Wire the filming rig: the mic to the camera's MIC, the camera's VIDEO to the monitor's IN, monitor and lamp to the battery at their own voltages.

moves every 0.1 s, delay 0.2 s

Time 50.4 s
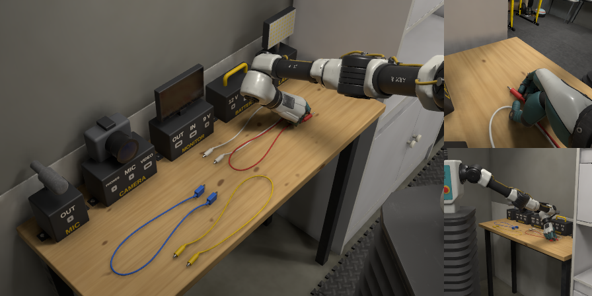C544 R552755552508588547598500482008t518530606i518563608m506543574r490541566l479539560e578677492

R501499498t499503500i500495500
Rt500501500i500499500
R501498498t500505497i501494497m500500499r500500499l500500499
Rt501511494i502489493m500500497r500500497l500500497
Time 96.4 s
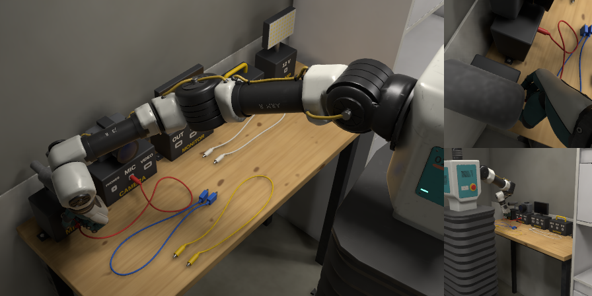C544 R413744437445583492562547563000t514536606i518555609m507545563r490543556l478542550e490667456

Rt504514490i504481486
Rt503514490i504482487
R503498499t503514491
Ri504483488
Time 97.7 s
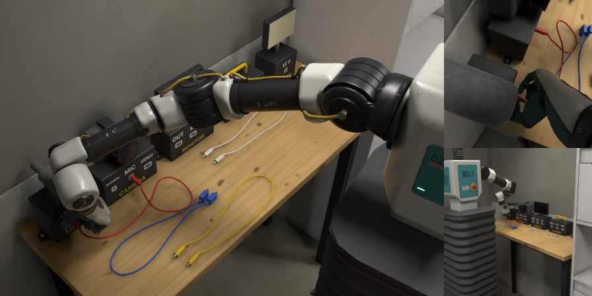C544 R415744436444583493561547564014t517525607i518565608m507544565r490542558l478541553e490666458

Rm500500505r500500503
R502496499m499499504r500500502l500500502
R506489501t500501500r500499503
R511481501m500500501r500500502l501500502
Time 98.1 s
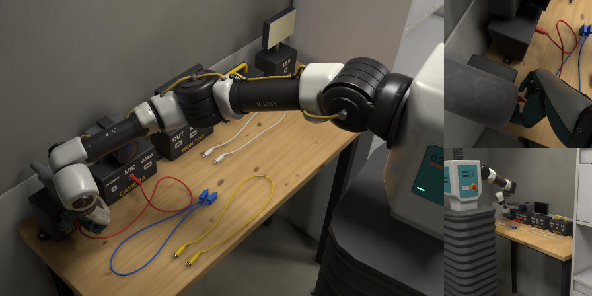C544 R415744436444583493561547564015t518525606i517568608m507544573r490541563l478539556e490666458

R513476495r500500502
R513474486r500500501l500500501
R510474473498500500500l500500501
R508476463495500500500
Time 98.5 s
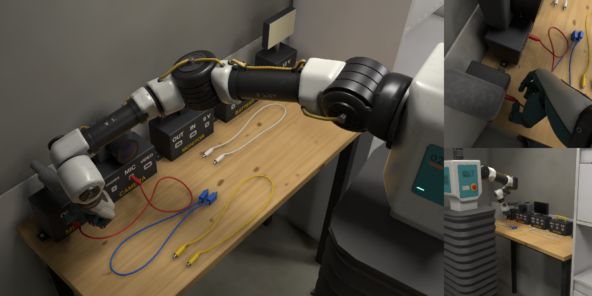C544 R418737435444583493561547564014t518526606i517568608m506544574r490541566l479539558e489658462

R504485461490499501500
R502496463485499502500
R501502468483499502500
R501503470482499502500
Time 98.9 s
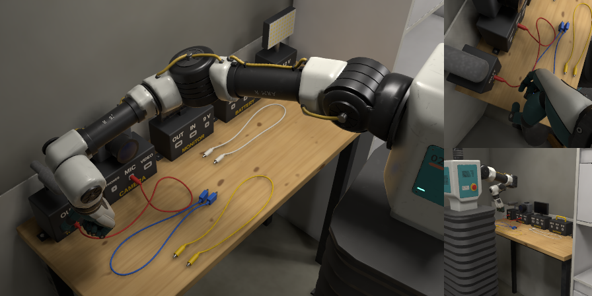C544 R421729420443581484560554559014t517526606i517568608m506544574r490540566l478539559e487655461

R501501471482499502500
R501500472482500502500
R502499473483501502500
R503499474483501502500
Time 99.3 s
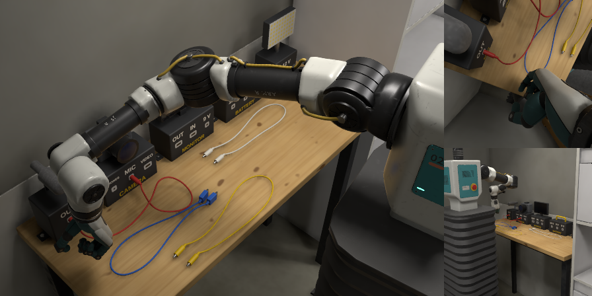C544 R421730406441572463558569543014t517526606i517568608m506544574r490540566l478539559e488655462

R503499475482501502500
R503499478482502502500
R503499481483503503500
R504499483483504503500
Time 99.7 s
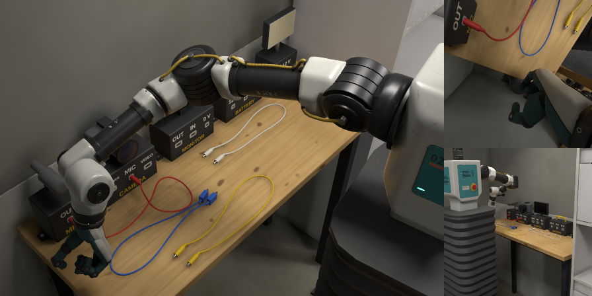C544 R421730395438559447557579522014t517526606i517568608m506544574r490540566l478539559e489656463

R505499485483505503500
R504499488485506503500
R503498492487506503500
R503499495490505502500
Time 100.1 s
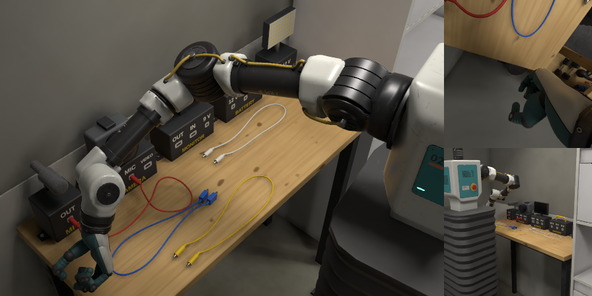C544 R422730388432542439554584497014t517526606i517568608m506544574r490540566l478539559e491655466

R502499498495503502500
hold
hold
hold
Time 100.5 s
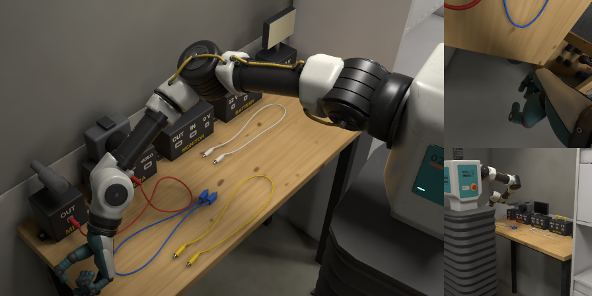C544 R423730386427532440551584484014t517526606i517568608m506544574r490540566l478539559e492656468

Rt500499501i500501502
Rt500494509i498508510
Rt500481517i497522517
Rt499469516i498530513
Rt500469507i500524505
Rt498481499i501515498
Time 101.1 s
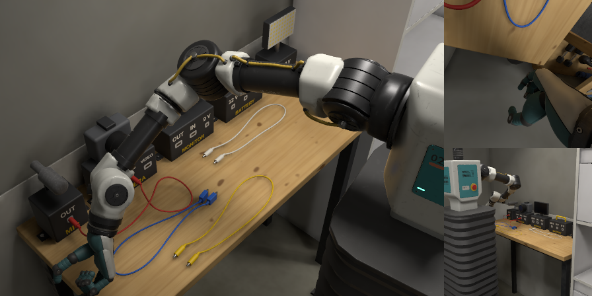C544 R423729386427532439551585484036t518514620i514585624m506544574r490540566l478539559e492656468

Rt498492498
Ri500503499
hold
hold
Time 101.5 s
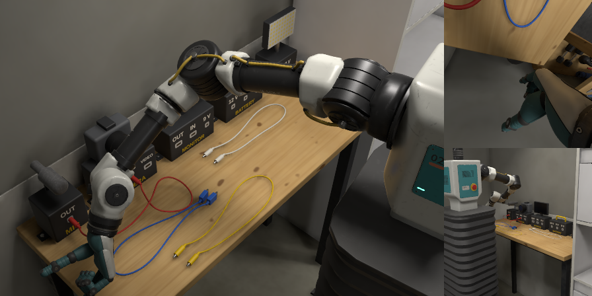C544 R423729386427532439551585484070t515488623i515602625m506544574r490540566l478539559e492656468

hold
R502496497498500500500
R502493493495502501500
R502490490492503503500
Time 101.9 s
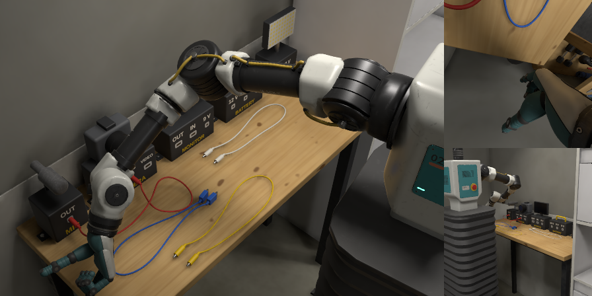C544 R423729386427532439551584484072t515488623i515606624m506544574r490540566l478539559e492656468

R502489489490505504500
R502488492490508504500
R501488496490511504500
R499491501491513504500
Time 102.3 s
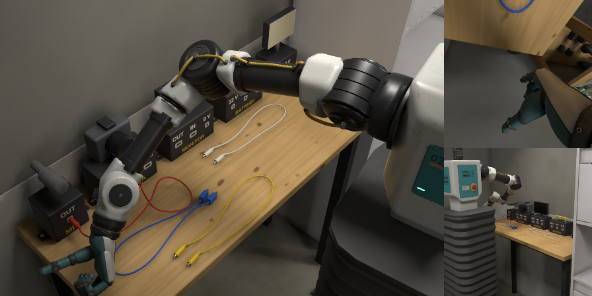C544 R423725382423522441546583470072t515488623i515606624m506544574r490540566l478539559e493656469

R499497508494516503500
R499502515497517501500e506504506
R501506520500517500500e507503506
R504510524503516498500e506503506
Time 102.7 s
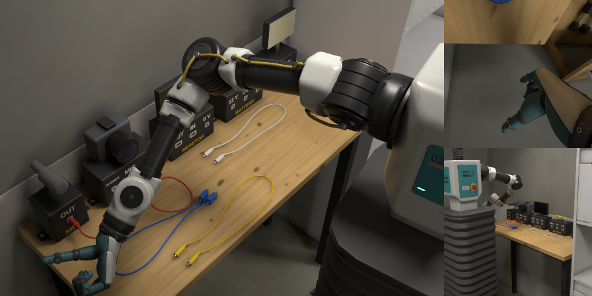C544 R422723385411512456534581453072t515488623i515606624m506544574r490540566l478539559e494655471

R505510524505514498500e505501505
R506510521505512498500e504501504
R506508516504509498500e502501503
R504504508503505498500e501500501
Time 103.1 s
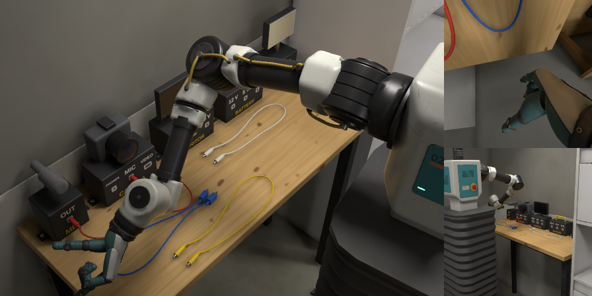C544 R422728396404516478525583450072t515488623i515606624m506544574r490540566l478539559e496656473

Re501500500
hold
R501498499
hold
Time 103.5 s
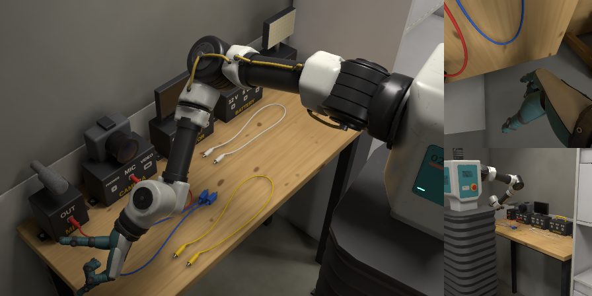C544 R424730400403519485524584451072t515488623i515606624m506544574r490540566l478539559e497656474

R501498500500501500500t500506502i500494502
R502496503502507498500t500511502i500489502e499500499
R504494506505512496500t500511501i500488501e499501498
R507495508507514494500t500511500i500489500e498501497
